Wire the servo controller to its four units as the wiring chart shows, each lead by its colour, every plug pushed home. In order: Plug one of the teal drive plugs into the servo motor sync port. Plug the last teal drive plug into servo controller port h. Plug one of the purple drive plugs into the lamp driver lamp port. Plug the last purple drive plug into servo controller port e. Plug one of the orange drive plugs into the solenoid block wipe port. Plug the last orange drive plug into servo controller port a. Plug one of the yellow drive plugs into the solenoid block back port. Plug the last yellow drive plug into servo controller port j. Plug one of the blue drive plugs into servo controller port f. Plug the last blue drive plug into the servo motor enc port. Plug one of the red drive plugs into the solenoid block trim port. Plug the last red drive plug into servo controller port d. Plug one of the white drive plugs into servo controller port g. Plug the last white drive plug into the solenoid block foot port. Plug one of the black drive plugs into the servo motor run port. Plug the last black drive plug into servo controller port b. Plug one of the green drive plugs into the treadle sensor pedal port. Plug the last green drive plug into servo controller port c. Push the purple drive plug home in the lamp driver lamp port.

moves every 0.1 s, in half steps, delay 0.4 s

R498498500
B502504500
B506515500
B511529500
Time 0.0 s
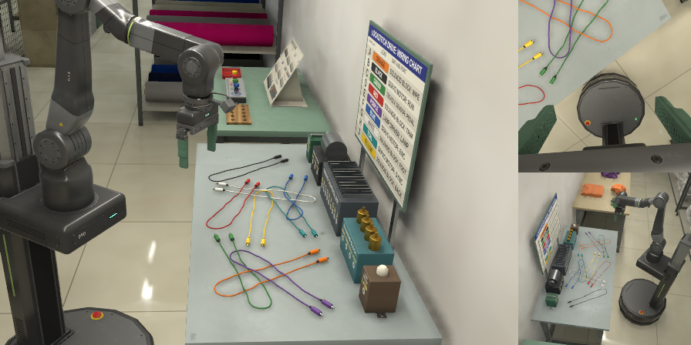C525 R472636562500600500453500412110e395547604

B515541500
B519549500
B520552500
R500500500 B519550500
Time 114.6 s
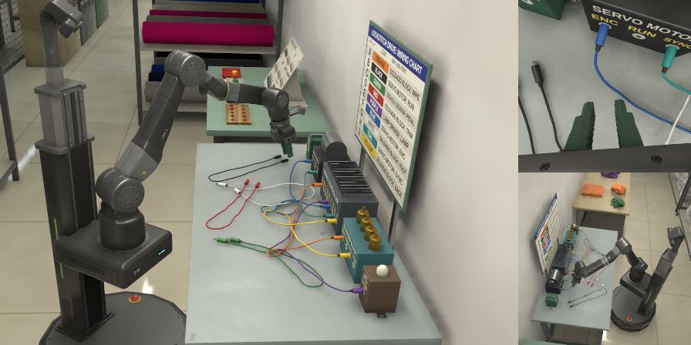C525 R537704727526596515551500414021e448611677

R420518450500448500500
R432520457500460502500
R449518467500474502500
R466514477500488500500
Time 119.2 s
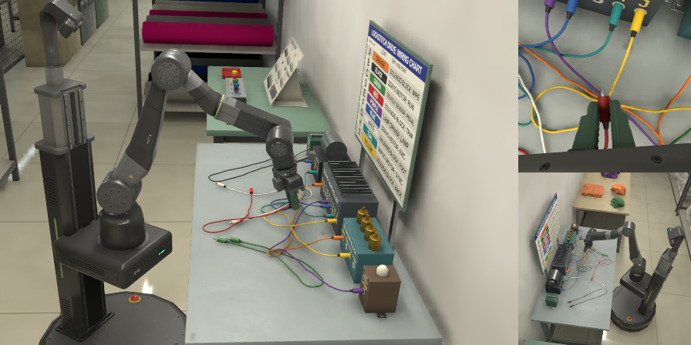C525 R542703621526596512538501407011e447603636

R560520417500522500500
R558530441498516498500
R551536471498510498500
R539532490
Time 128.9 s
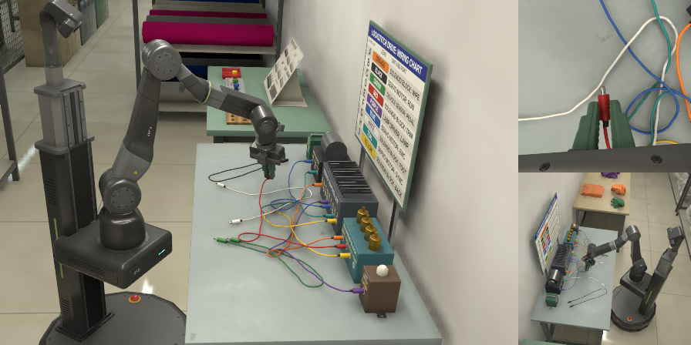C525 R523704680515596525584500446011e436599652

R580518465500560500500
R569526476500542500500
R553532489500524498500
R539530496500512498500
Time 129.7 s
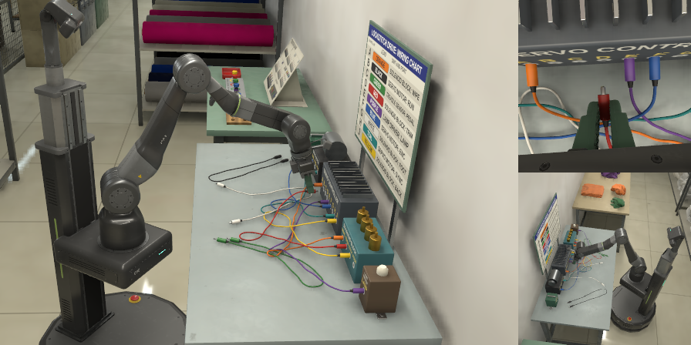C525 R557709665529596503510500400011e458610656

hold
hold
hold
hold
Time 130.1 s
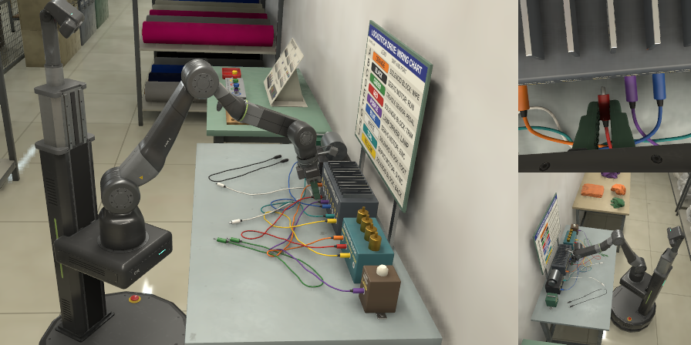C525 R562714665529596503508500400011e463614657

hold
R496496500
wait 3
R502500500
R506500501498500498500
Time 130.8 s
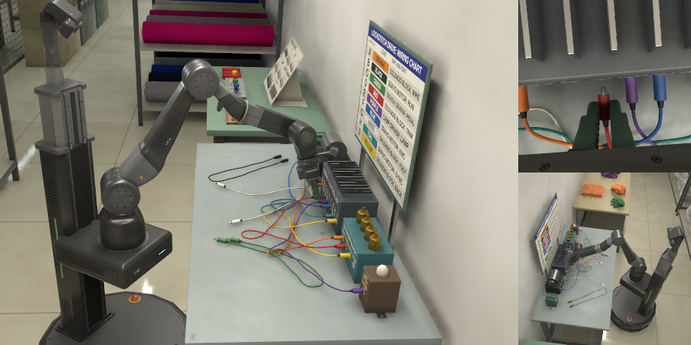C525 R561714665529596503508500400011e463613657

R508498501
R508496501
R512498501
R516498502
R518498502
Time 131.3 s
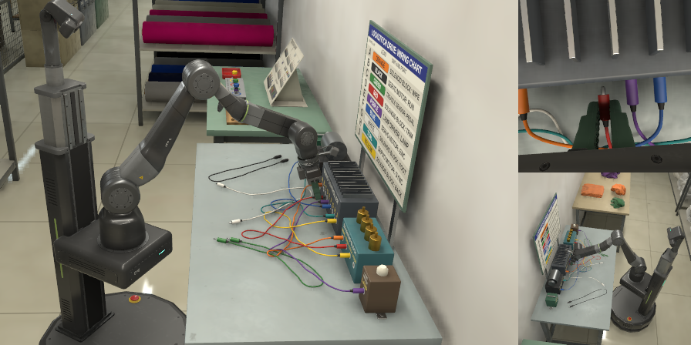C525 R563714665530595502508500400011e464614657

R520498502
R520500502
R510498501
R504498500
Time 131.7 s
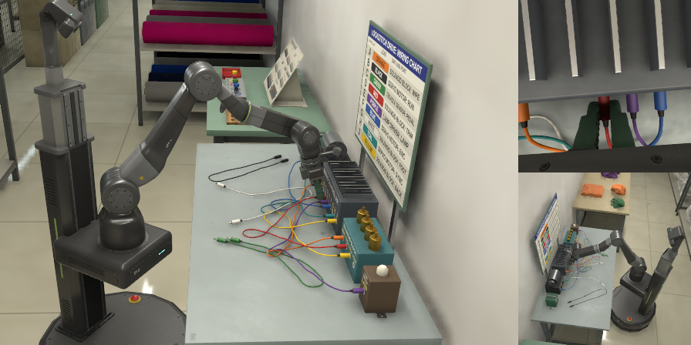C525 R564714665529596502508499400011e466615658

R500498500
R498498500
hold
hold
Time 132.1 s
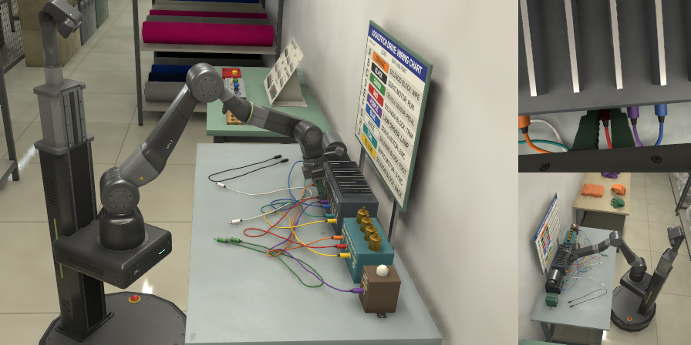C525 R566714666528596502508499400011e467616658

R498498500502500500510
hold
hold
hold
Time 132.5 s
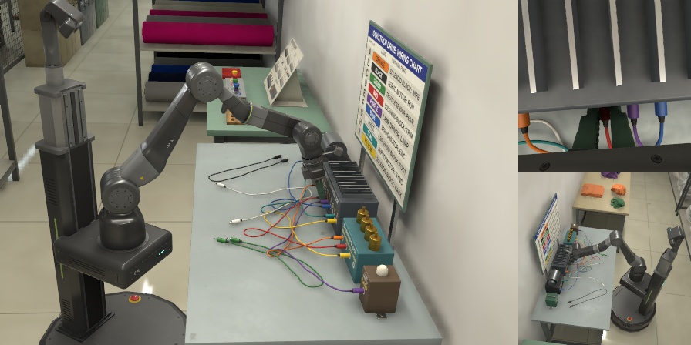C525 R566714666530595502508499400011e466616658

hold
R498498500
R496490500
R490480499
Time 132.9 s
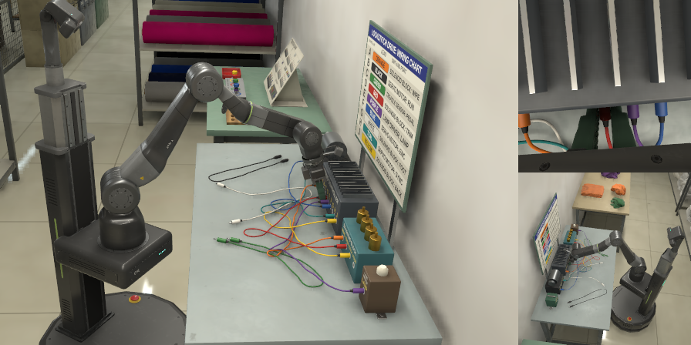C525 R566714666529596502508500400021e466616657

R482468496500504498500
R474462494500510500500
R463464486500524500500
R450474477500542500500
R440480472500556500500
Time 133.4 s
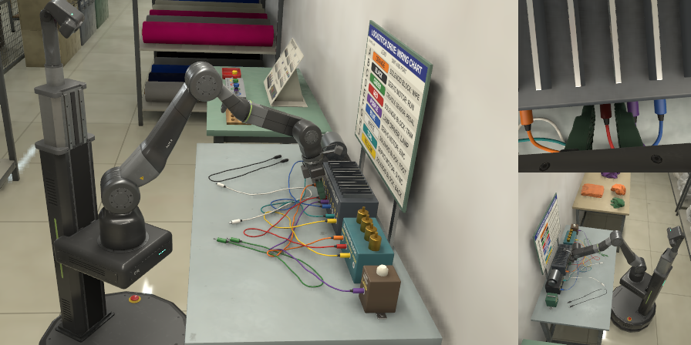C525 R565711666530595502507500400021e463614657

R437488470500566500500
R437494468500574500500
R439496468500576500500
R441498470500576502500
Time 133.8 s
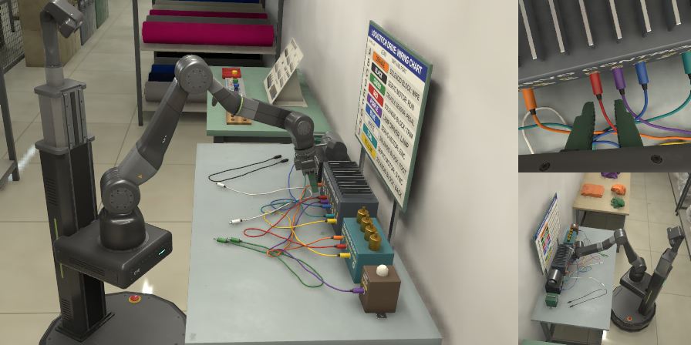C525 R557705663530595497489500401021e457609656

R444500473500576502500
R446502473500574500500
R444504473500574500500
R444504475500576500500
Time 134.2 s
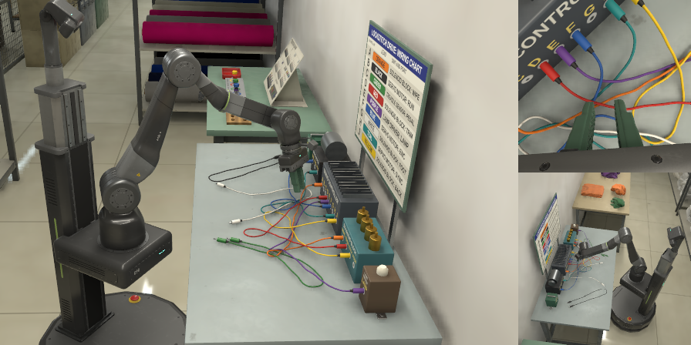C525 R544704656524595482439501420021e449605655

R446502477500576500500
R444504477500576500500
R442506476500576500500
R442506476500574500500
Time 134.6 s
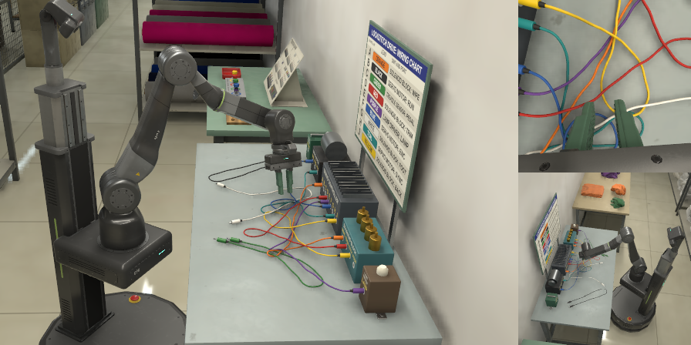C525 R532704651510596472406500466021e446603655

R440506476500574502500
R438510476500574500500
R436512476500574500500
R436514476502568500500
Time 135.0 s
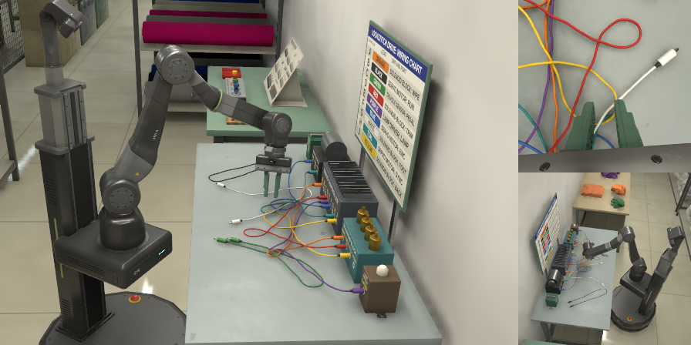C525 R518706645492596472405501530021e444602652

R442516478500556500500
R452514481500538500500
R465510487500522500500
R479506492500510500500
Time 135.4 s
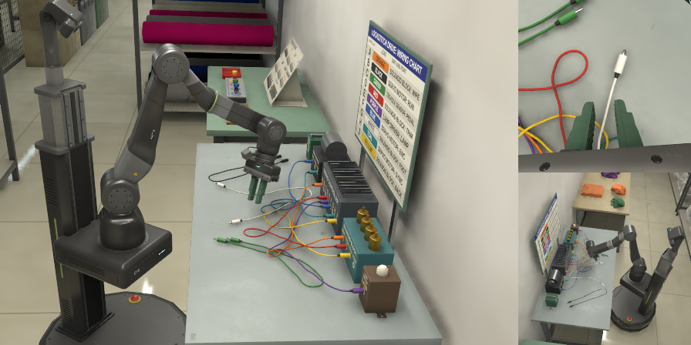C525 R506708641479596479431501572021e442601649

hold
R498500498
hold
hold
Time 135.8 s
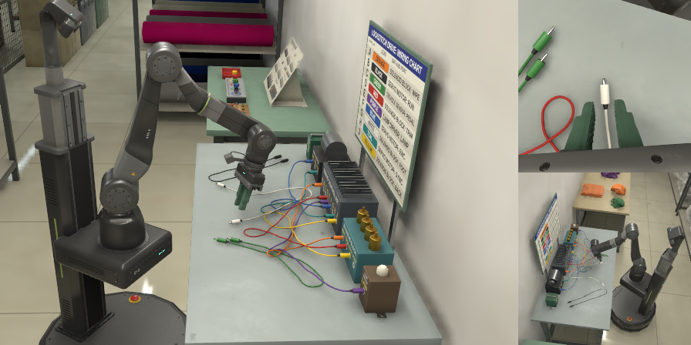C525 R496711637474596487457500590021e438599646

hold
hold
R500500498
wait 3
R496512500
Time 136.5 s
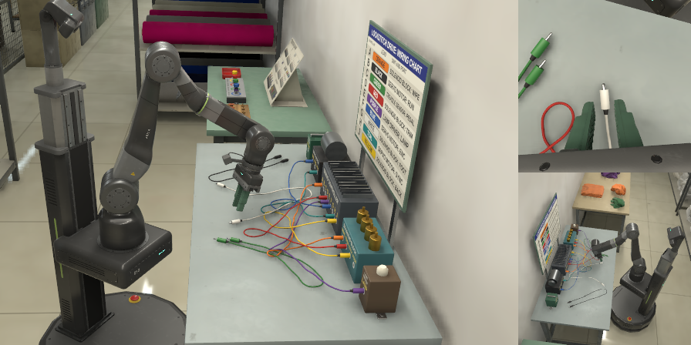C525 R495712636474596487458500591021e438599646

R496526498
R496538498500500502500
R496542498
R496538498
R496528498
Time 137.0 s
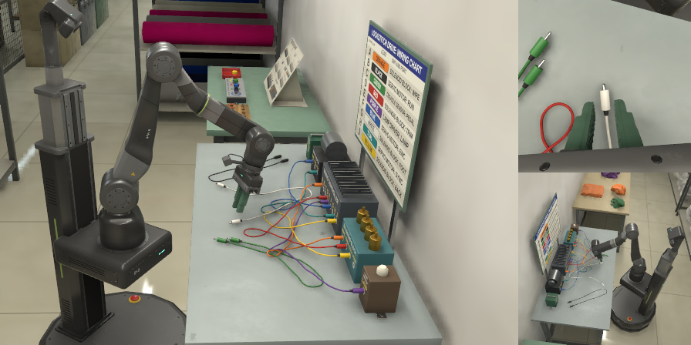C525 R495714636473596487457500591021e438599646

R498518500
R500510500500500500479
hold
hold
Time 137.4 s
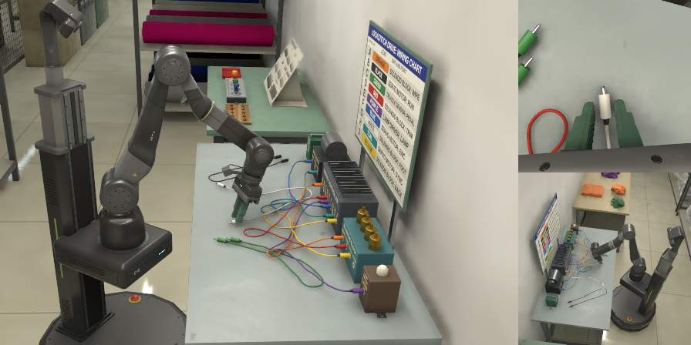C525 R494722636472595487458500591021e444602647

hold
hold
hold
hold
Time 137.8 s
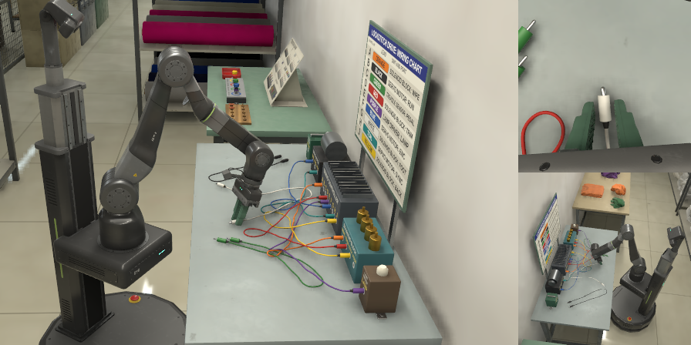C525 R494724636472595487458500591015e446603648

hold
R500484500
R504468500
R508456499500490498500
R514450499500478500500
R528446499500458500500
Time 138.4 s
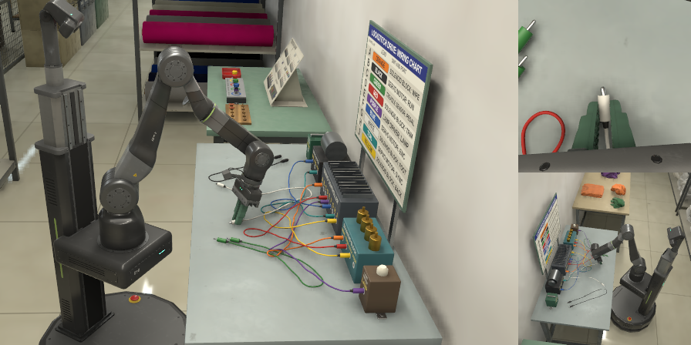C525 R494724636472595487458500591011e446602648

R542448500500440500500
R550458501500430500500
R556468499500424500500
R558476499500422500500
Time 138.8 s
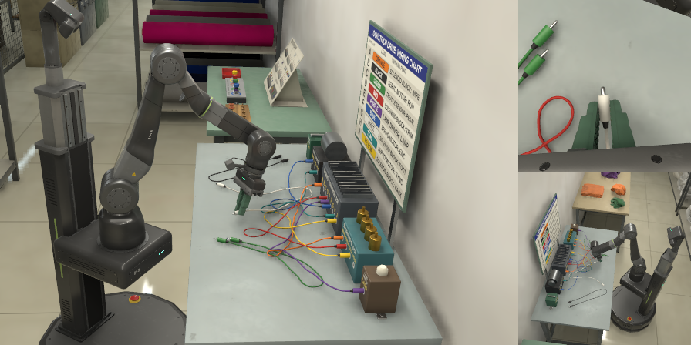C525 R499712636476595482442500581011e440600647

R556482501500422500500
R556490503500424498500
R556492503500424498500
R556494505500422500500
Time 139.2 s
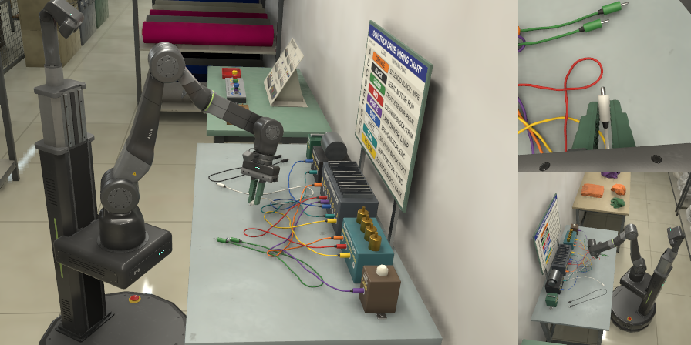C525 R509705636486595473410500544011e440600648

R554498505500422500500
R554498505502422498500
R556498505502422498500
R556500507500422500500
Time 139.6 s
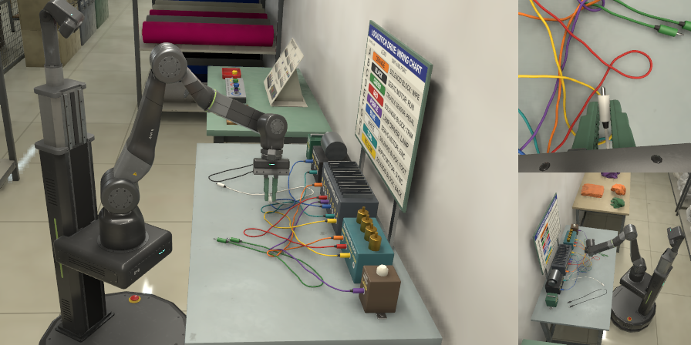C525 R522703637504595470401500487011e441600649

R557504509500422500500
R559506510500422500500
R561508510500424498500
R561512510500426498500
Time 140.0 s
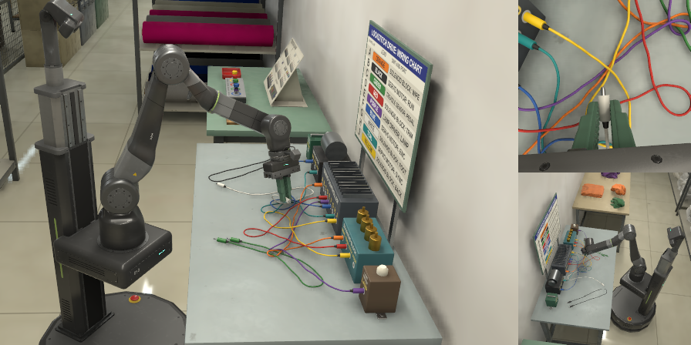C525 R535703638520595478426500433011e443601649

R559518510500432500500
R554524507500450500500
R544528506500470500500
R534526505500486500500
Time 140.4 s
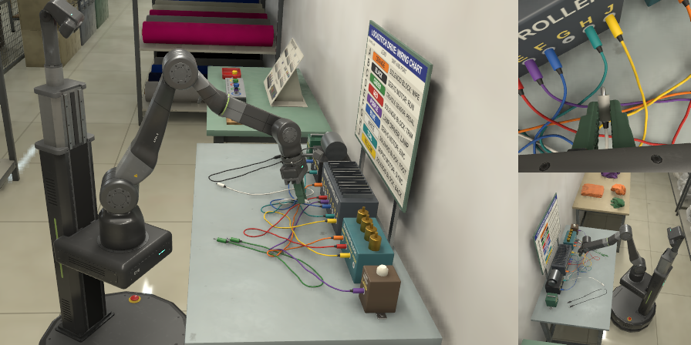C525 R548705640529595492475500403011e449604647

R526524502
R516518500
R508510499500500498500
hold
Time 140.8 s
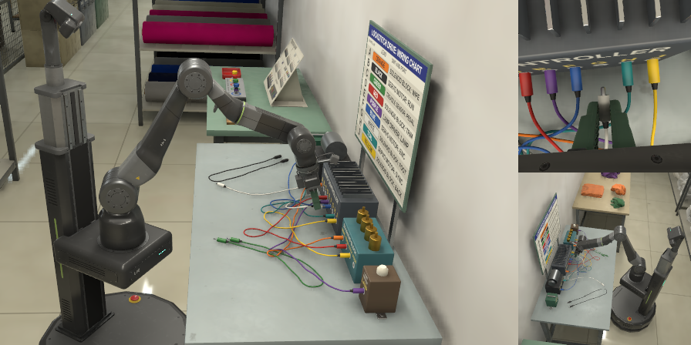C525 R561712642529596502508500400011e462611647

R500500500
hold
hold
hold
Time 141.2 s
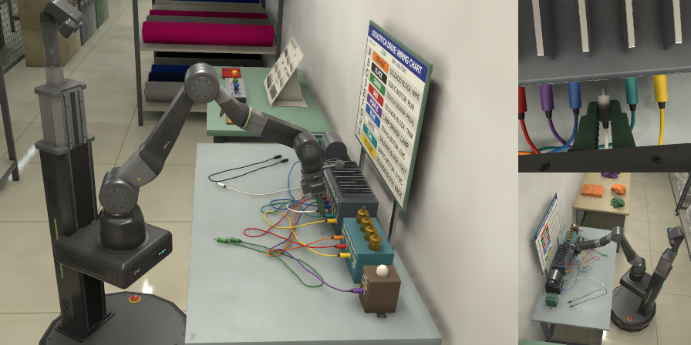C525 R564715642530595502508500400011e465614647

hold
R496496500
hold
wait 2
R502498498
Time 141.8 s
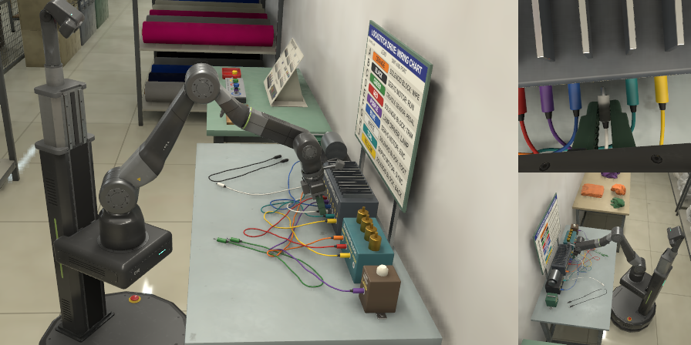C525 R564715642530595502508500400011e466614647

R506496499
R508498499
R508498501500500498500
R510498501
R516498500
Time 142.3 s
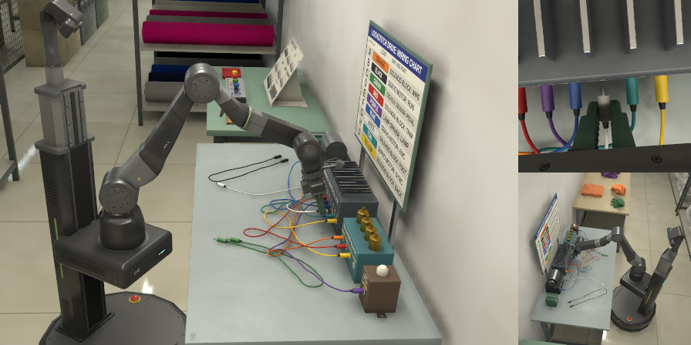C525 R564715642530595502508500400011e466614647

R518498502
R522498502
hold
hold
